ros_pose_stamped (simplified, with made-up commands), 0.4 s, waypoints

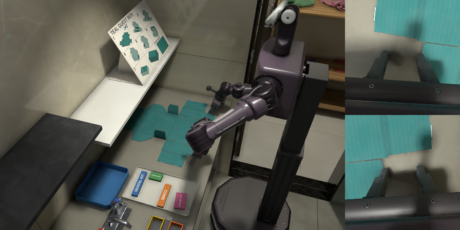R 386 -237 19, 37 -9 -92, 1 -99 10, 49. L 364 201 21, 36 13 -92, 9 -99 -11, 49. Base. Camera 52 1225 1276, 29 -69 -66, -93 -37 -2
right_pose: {position: {x: 0.3860, y: -0.2374, z: 0.0194}, orientation: {x: 0.980, y: 0.013, z: 0.191, w: 0.050}}
right_gripper: {position: 0.0488}
left_pose: {position: {x: 0.3644, y: 0.2008, z: 0.0206}, orientation: {x: -0.980, y: -0.035, z: -0.187, w: 0.061}}
left_gripper: {position: 0.0492}
base: {forward: 0.0000, left: 0.0000, turn_left: 0.000}

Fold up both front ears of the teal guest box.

right_pose: {position: {x: 0.3855, y: -0.2253, z: 0.0483}, orientation: {x: 0.980, y: 0.015, z: 0.191, w: 0.047}}
right_gripper: {position: 0.0499}
left_pose: {position: {x: 0.3648, y: 0.1902, z: 0.0501}, orientation: {x: -0.980, y: -0.036, z: -0.188, w: 0.056}}
left_gripper: {position: 0.0504}
